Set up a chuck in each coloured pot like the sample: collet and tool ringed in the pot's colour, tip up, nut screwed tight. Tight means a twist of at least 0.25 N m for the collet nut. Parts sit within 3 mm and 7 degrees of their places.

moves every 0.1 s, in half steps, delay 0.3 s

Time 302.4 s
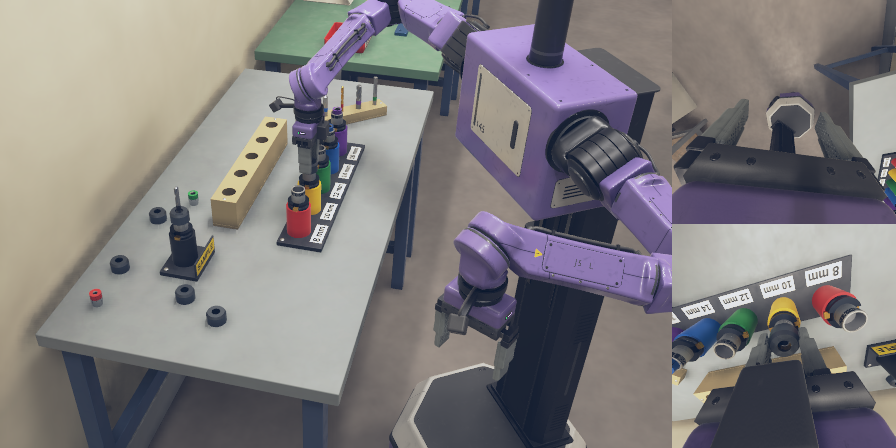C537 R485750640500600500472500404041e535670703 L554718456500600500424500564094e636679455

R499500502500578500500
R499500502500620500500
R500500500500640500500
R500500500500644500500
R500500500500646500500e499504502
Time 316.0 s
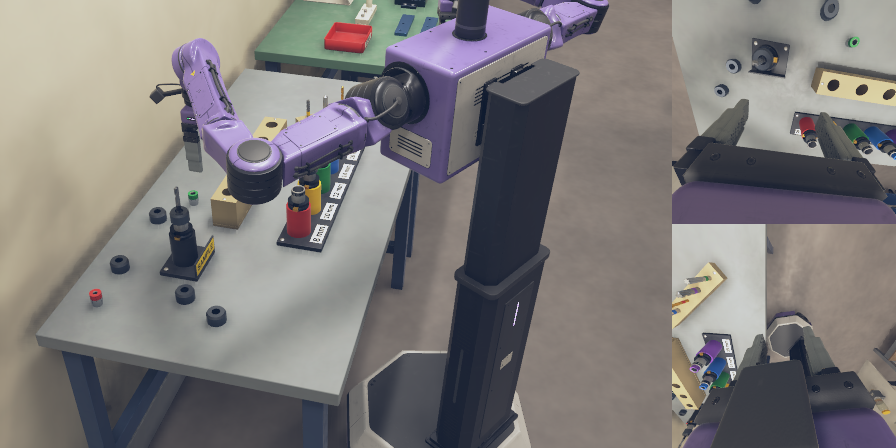C537 R582718748500600500600500503054e657679713 L432718600500600500527500596094e465678525

L502498494
R498500499 L501500498500498500500
hold
hold
hold
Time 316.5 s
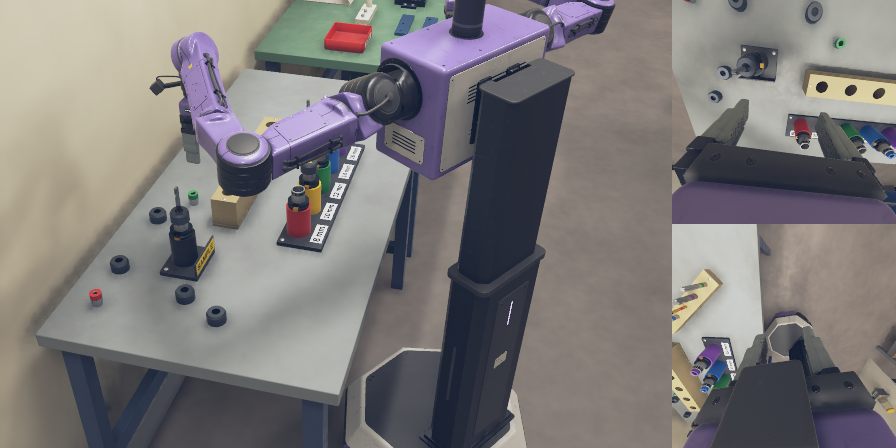C537 R585717748500600500600500500054e658678712 L430718606500600500530500595094e462678530

hold
L492504519
L481512542
L467534572
L458558590500500500489
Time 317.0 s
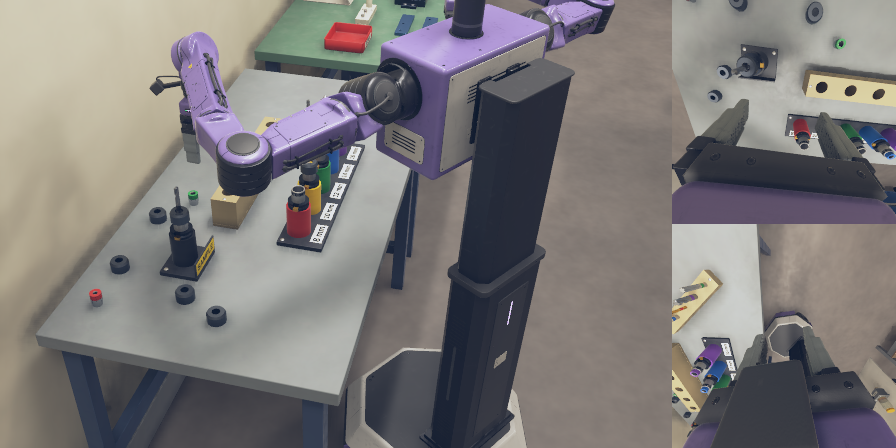C537 R585718749500600500600500500054e659678712 L430718606500600500529500596094e462678530

L455580597
L455590597502500501474
L457598593
L460600590503500503488
L461604584e469520614
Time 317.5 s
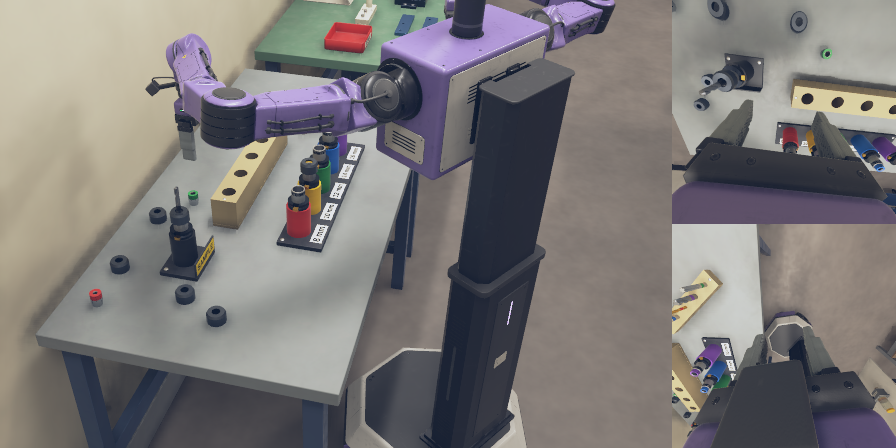C537 R585718749500600500600500500054e659678712 L424726620501600499529501596083e454660543

L465608581e477534610
L467616572e482550605
L472618563e490554600
L480604544e496554574
L489582528e499550546
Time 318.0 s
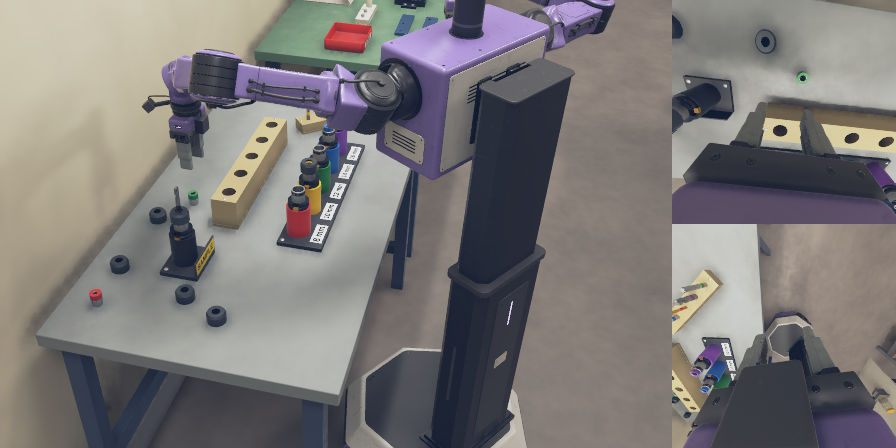C537 R585718749500600500600500500054e659678712 L416748639501600499529501596048e446657570

L494550513e500532521
Le500516506
L498508499
hold
hold
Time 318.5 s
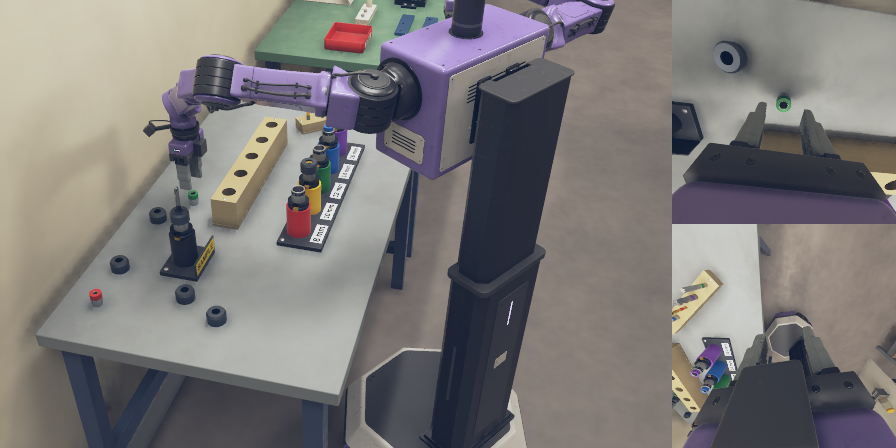C537 R585718749500600500600500500054e659678712 L412768648501600499529501596048e445668585

hold
hold
L503518499500500500496
L505534497500500500493
L505542497
L500536500
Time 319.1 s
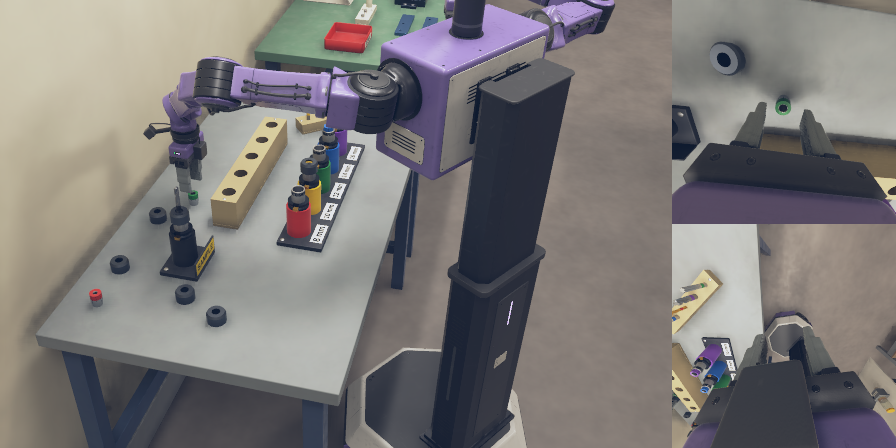C537 R585718749500600500600500500054e659678712 L411769648500600500529500596048e445669586

L500524500
L500514500
hold
L500502500502500501503
hold
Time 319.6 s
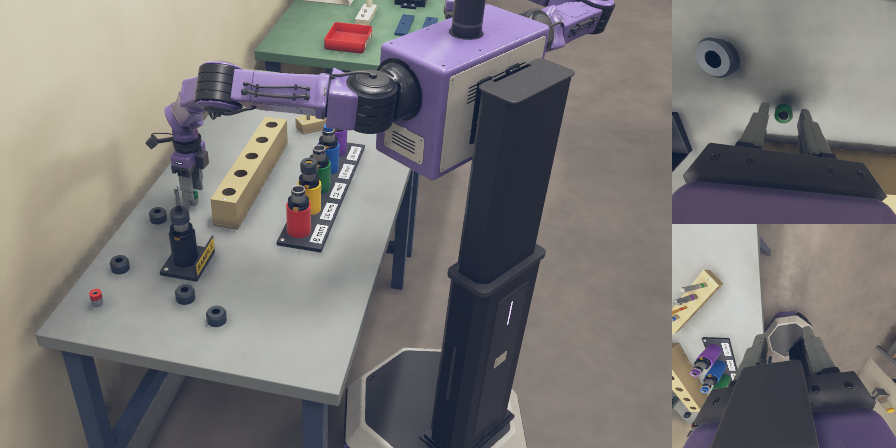C537 R585718749500600500600500500054e659678712 L412776648500600500529500596041e445672588

L500500500500500500460
L500500500500500500460
L500500500500500500473
hold
hold
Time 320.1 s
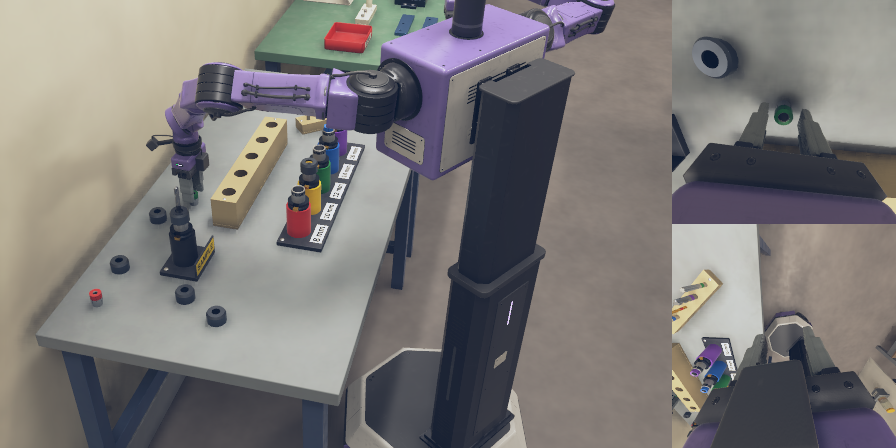C537 R585718749500600500600500500054e659678712 L412777648500600500529500596027e445672588

hold
L500466500
L504432501
L527400506
L560394510
L590402515
L607414520e508442473
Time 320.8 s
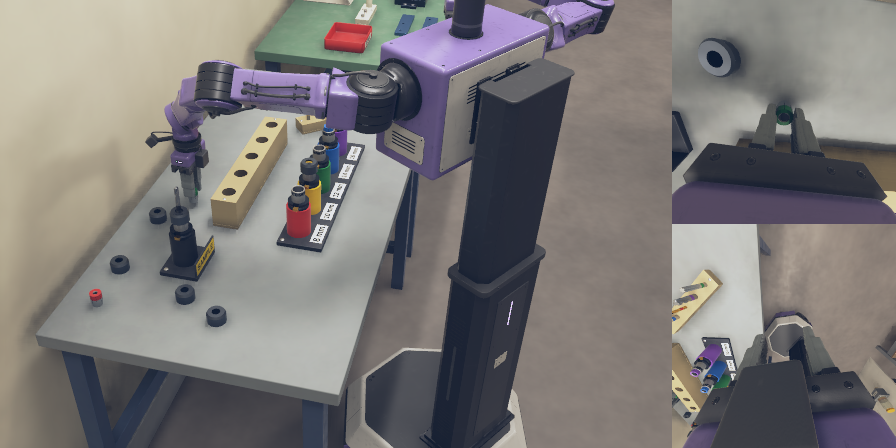C537 R585718749500600500600500500054e659678712 L412772648500600501529500596023e445670586

L619428522
L625438524
L628446525
L630452525
L632456526
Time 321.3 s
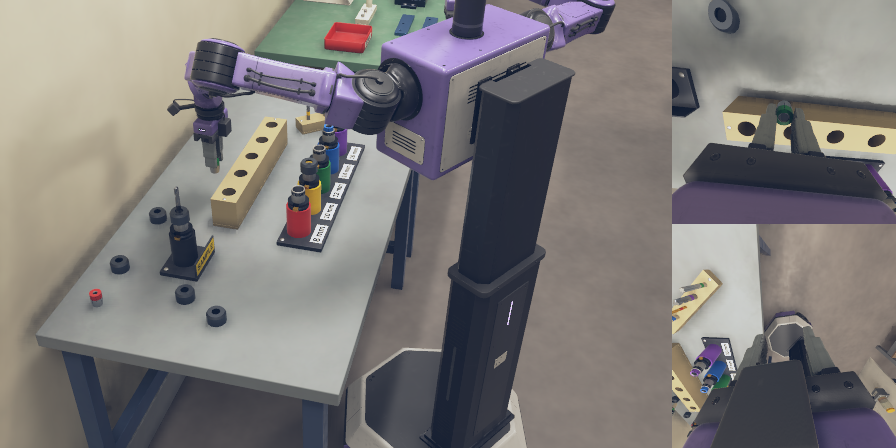C537 R585717749500600500600500500054e659678712 L429753651499600501529500596023e446656580

L634460527e520458538
L637466525e522462544
L637472525
L637480525
L632488526
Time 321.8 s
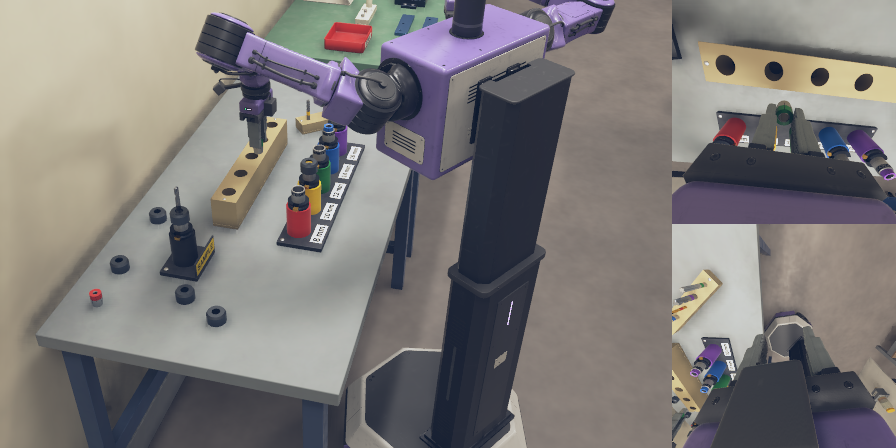C537 R585718749500600500600500500054e659678712 L457742657499600501529500596023e450645584

L611504521
L581516515e521496555
L546518508
hold
L504502501
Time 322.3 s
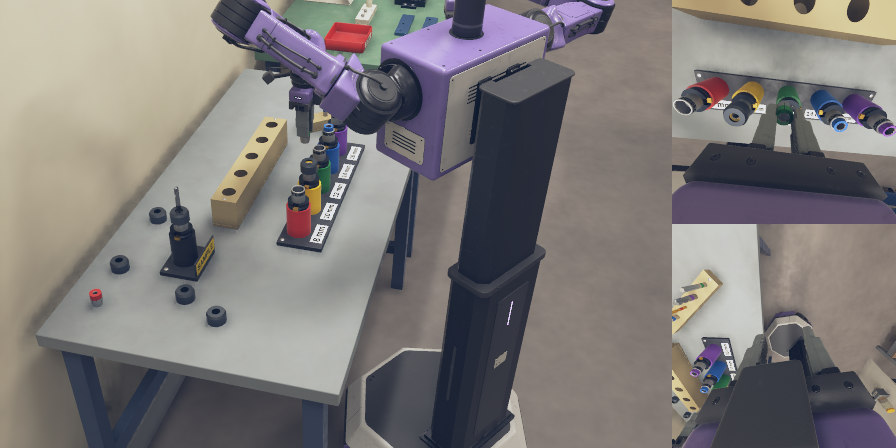C537 R585718749500600500600500500054e659678712 L485738662499600500529500596023e457637598

hold
hold
L502500501
hold
hold
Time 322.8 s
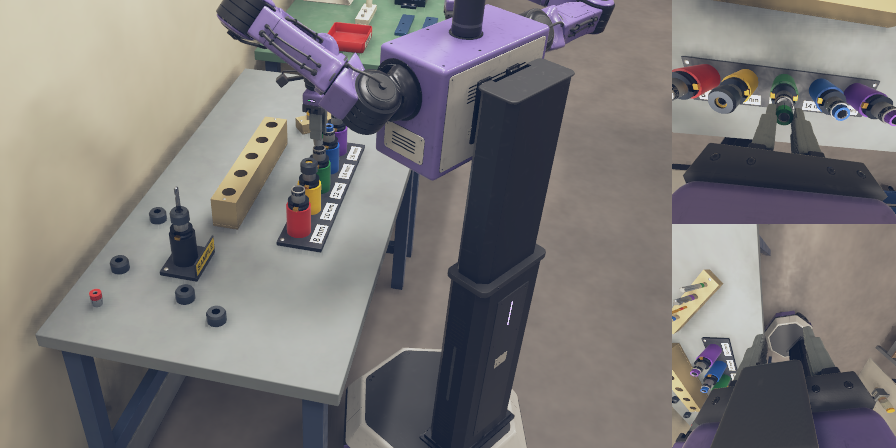C537 R585717749500600500600500500054e659678712 L490741663500600500529500596023e458638602

hold
L501518498
L503536499
L503548499
L502544501
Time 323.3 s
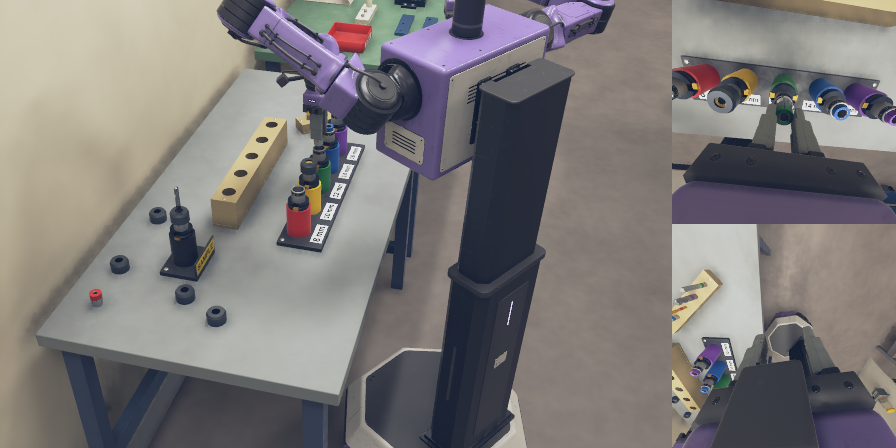C537 R585718749500600500600500500054e659678712 L491741663500600500529500596023e458638602

L501528498
L501514498
hold
hold
hold
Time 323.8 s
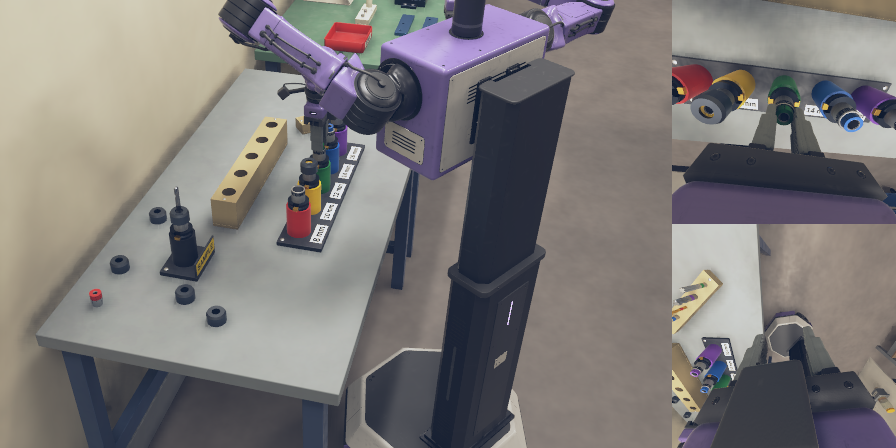C537 R585718749500600500600500500054e659678712 L491749663500600500529500596024e458642606

L500500500 B500500500
hold
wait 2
L500500500500500500516
hold
hold
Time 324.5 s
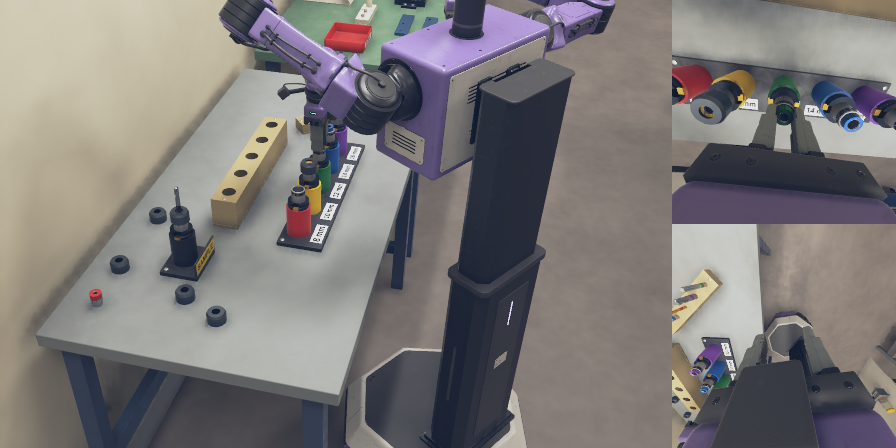C537 R585718749500600500600500500054e659678712 L491749663500600500529500596023e458642606

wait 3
L498498499
L491480501500498500500
L480456502500496500500
L454436486500490500500
L426430462500482500500
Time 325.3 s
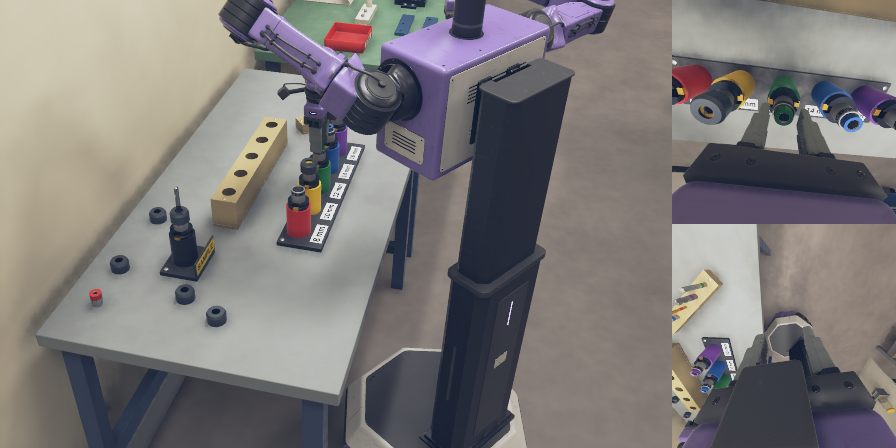C537 R585718749500600500600500500054e659678712 L491749663500600500529500596039e458642606

L401434434500476500500e476480373
L392438416500470500500e479490358
L392442404498466499500e486500347
L394446396498464499504e497508346
L399448392498462499500e507520347
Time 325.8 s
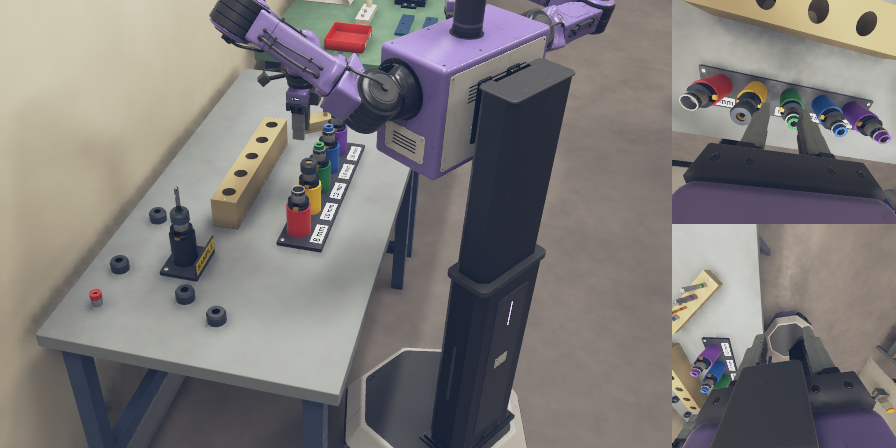C537 R585718749500600500600500500054e659678712 L478736657500600501519499598039e456636592

L403452386497460501500e517534348
L407456381497456501500e522564348
L412458379497456501505e520624347
L424464387496460499500e516678367
L439472400496466499500
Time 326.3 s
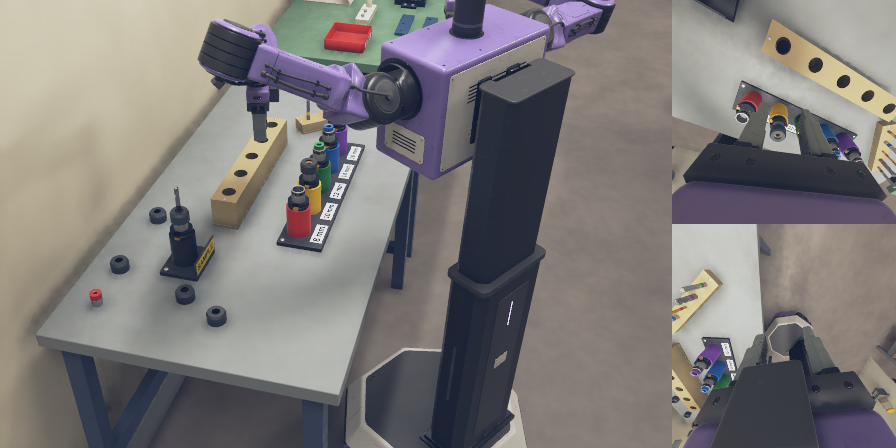C537 R585718749500600500600500500054e659678712 L456724635500600501491499600043e455639558

L446480410496468501505e528698444
L446480404496466501500e542656459
L442478384496460501505e556598454
L437478364496454501500e565552445
L439482351496452501504e568526443
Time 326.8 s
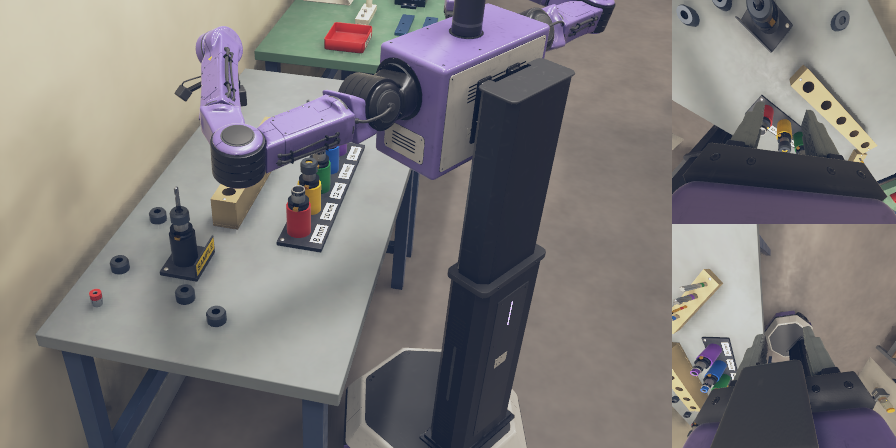C537 R585717748500600500600500500054e659678712 L441717613501600502465498594053e459676533

L442496348496452501500e572514443
L445514351496454501500e573508447
L452546364496454501500e572512455
L459576381496456501500e568530469
L471610405496456501500e561552485
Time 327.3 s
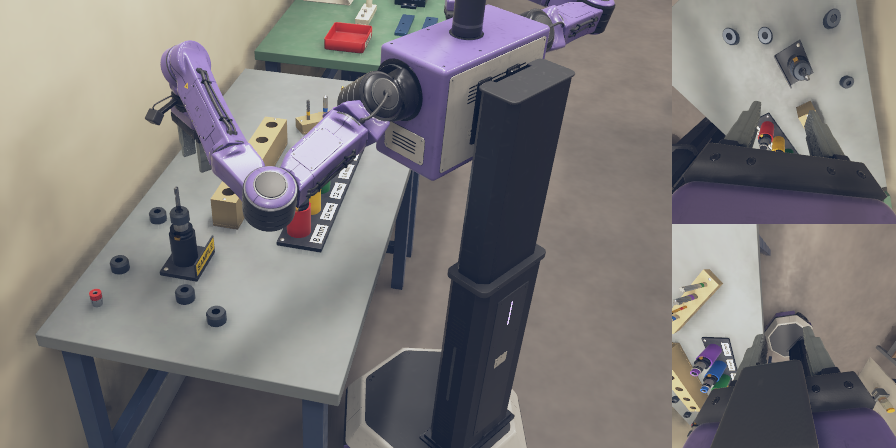C537 R585717749500600500600500500054e659678712 L429714584501600502437499577062e473691522

L480634429497458501504e556572501
L489648455497460501500e550582513
L496654472497464501497e547582523
L500654485498466499500e540566521
L502652492500470500500e527528506
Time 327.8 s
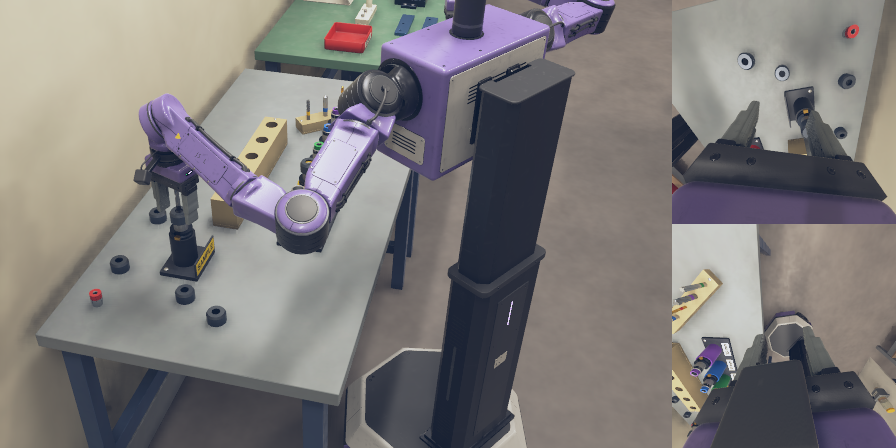C537 R585717749500600500600500500054e659678712 L422734562500600501416500553066e487699516

L501630496499474502500e515506498
L499602496499482504500e506494494
L499564496499488504500e500490494
L499534497e496486492
L501512498e496486492
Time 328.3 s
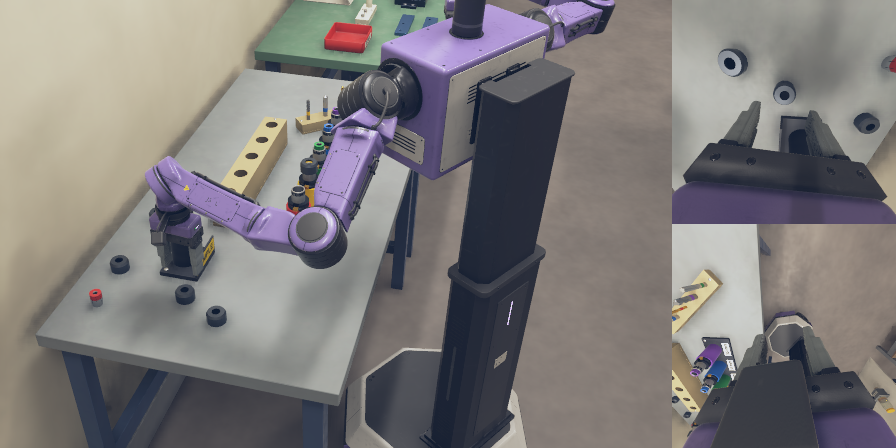C537 R585717749500600500600500500054e659678712 L421765560501600500406501533064e494709519

hold
hold
hold
L499524496500500500497
L499546491500500500493e503516509
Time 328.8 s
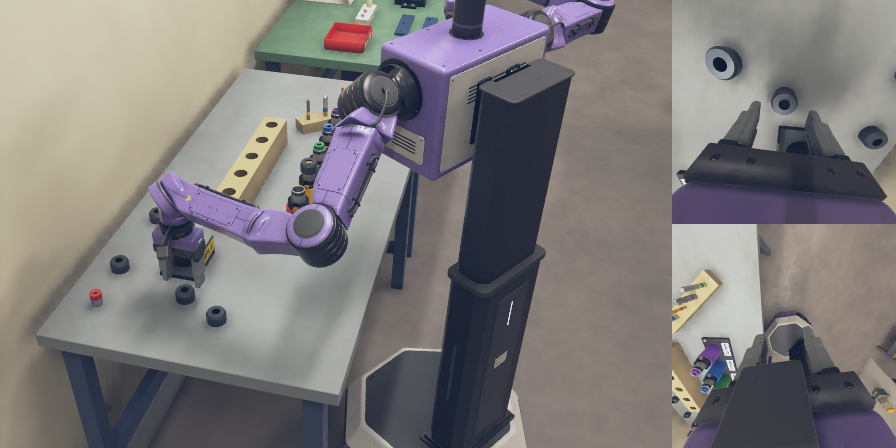C537 R585718749500600500600500500054e659678712 L421771560500600500404500529064e494707517

L499560491e503520511
L499552496e503520511
L500534500
L500518500
hold
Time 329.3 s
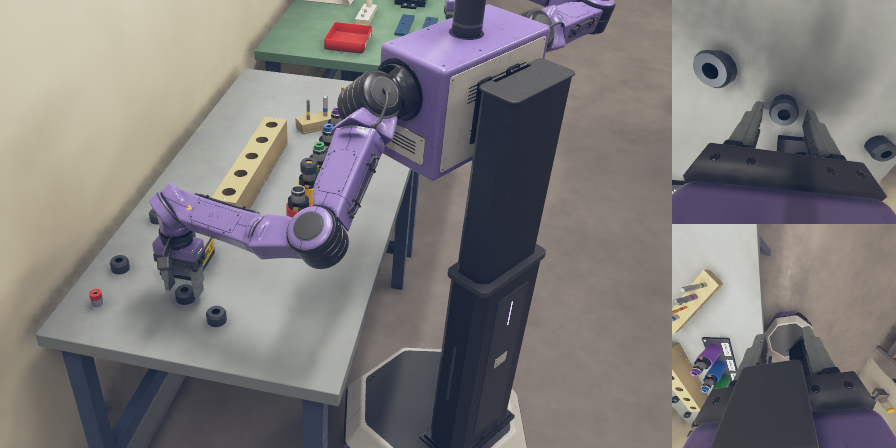C537 R585717749500600500600500500054e659678712 L421778558500600500404500529057e494709518

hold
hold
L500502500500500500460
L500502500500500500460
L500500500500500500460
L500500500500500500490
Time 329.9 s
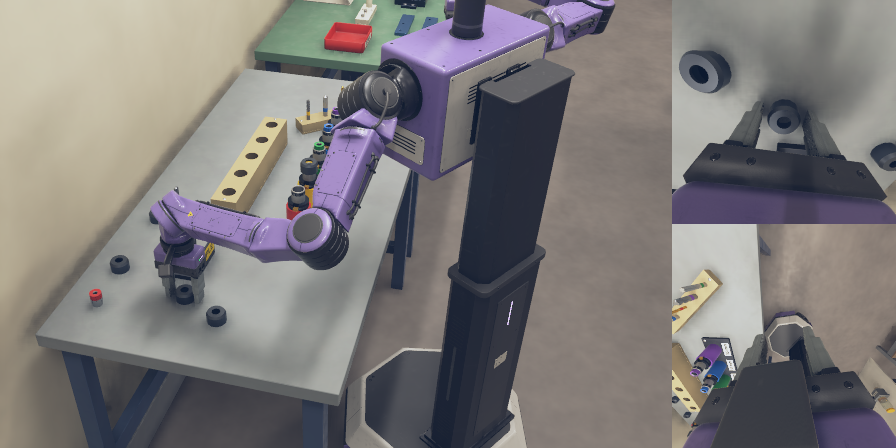C537 R585718749500600500600500500054e659678712 L421781558500600500404500529057e494711519

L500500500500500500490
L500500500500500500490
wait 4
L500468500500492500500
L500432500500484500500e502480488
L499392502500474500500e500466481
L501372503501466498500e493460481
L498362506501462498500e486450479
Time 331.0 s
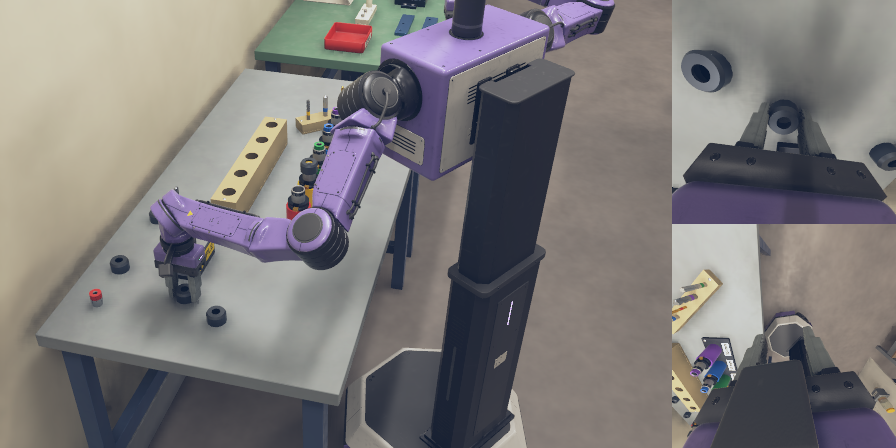C537 R585718749500600500600500500054e659678712 L421779558500600500404500527041e494710519

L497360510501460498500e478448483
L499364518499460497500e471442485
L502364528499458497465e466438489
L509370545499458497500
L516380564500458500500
